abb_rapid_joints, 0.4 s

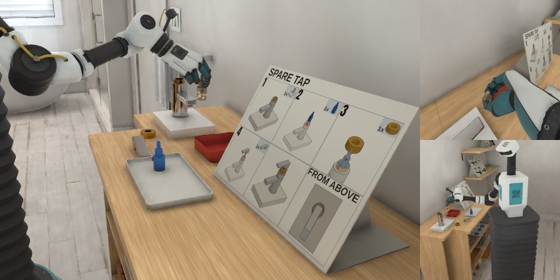R joints 12 39 91 2 -70 101, 518 -553 1032, 57 5 -82, 8 -100 0, 13, tips 15 33 124, 23 61 125, 6 60 125, -10 43 56, -22 41 51. Torso joints 455. Base. Camera -375 -1354 1286, 71 61 -34, 65 -76 0
MoveAbsJ [11.9,39.5,91.3,2.3,-70.2,100.8], vmax, fine, tool0;
g_MoveTo 12.8;
Set_thumb [15.1,32.7,123.8];
Set_index [23.2,60.7,125.2];
Set_middle [5.9,60.3,124.7];
Set_ring [-10.0,43.0,55.9];
Set_little [-21.8,41.4,50.9];
Set_torso [455.0];
Set_base [0.0,0.0,0.0];

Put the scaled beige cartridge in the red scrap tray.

MoveAbsJ [8.6,45.2,79.8,3.8,-61.2,108.7], vmax, fine, tool0;
g_MoveTo 0.1;
Set_thumb [16.8,47.7,118.8];
Set_index [22.1,52.2,122.3];
Set_middle [5.8,53.8,121.9];
Set_ring [-10.1,43.3,55.7];
Set_little [-21.2,40.6,51.6];
Set_base [0.0,-0.1,0.0];
